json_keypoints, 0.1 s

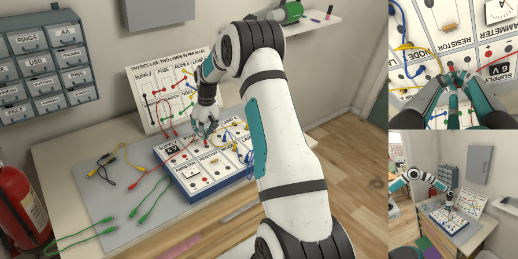R 650 -216 108, 0 0 -100, 93 36 0, 4, tips 0 -6 149, 10 -1 147, 5 10 148, -6 10 148, -11 -2 148. Base. Camera -35 255 811, 66 -41 -63, -52 -85 1
{"arm": {"points": [650.2, -216.4, 227.8, 638.9, -220.8, 107.8, 661.0, -212.2, 107.8], "thumb": [0.0, -5.9, 148.7], "index": [10.5, -0.6, 147.0], "middle": [5.1, 10.3, 147.7], "ring": [-6.4, 10.3, 148.4], "little": [-11.1, -1.8, 147.7]}, "base": [0.0, 0.0, 0.000]}

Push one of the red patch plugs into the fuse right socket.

{"arm": {"points": [649.8, -216.7, 224.1, 640.0, -220.4, 104.2, 658.7, -213.2, 104.1], "thumb": [0.0, 2.6, 143.8], "index": [6.1, -2.7, 145.2], "middle": [3.3, 4.7, 145.3], "ring": [-3.7, 5.0, 145.5], "little": [-5.6, -2.1, 145.2]}, "base": [0.2, -0.1, 0.000]}
